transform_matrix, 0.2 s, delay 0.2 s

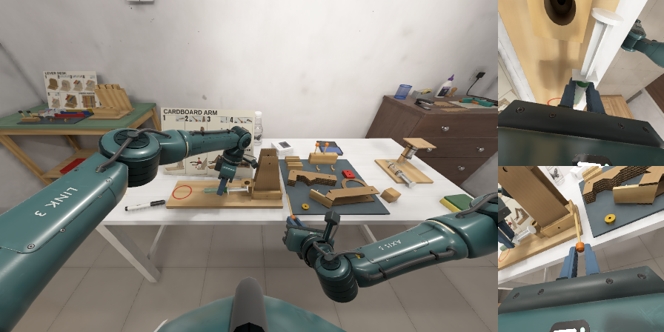R 414 -137 64, 87 11 -48, -2 -97 -25, 14. L 543 104 70, -21 35 -91, -98 0 22, 20. Base. Head 0 38. Camera 116 0 515, 79 0 -62, 0 -100 0
right matrix: 0.495 -0.016 0.869 0.414 -0.228 -0.967 0.112 -0.137 0.838 -0.254 -0.482 0.064; gripper: 0.014
left matrix: -0.079 -0.975 -0.206 0.543 -0.936 0.001 0.353 0.104 -0.344 0.220 -0.913 0.070; gripper: 0.020
base: 0.000 0.000 0.000
head: 0.001 0.664

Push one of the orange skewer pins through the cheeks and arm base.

right matrix: 0.496 -0.015 0.868 0.403 -0.228 -0.967 0.113 -0.069 0.838 -0.254 -0.483 0.038; gripper: 0.000
left matrix: -0.070 -0.977 -0.201 0.542 -0.936 -0.006 0.352 0.103 -0.345 0.213 -0.914 0.032; gripper: 0.000
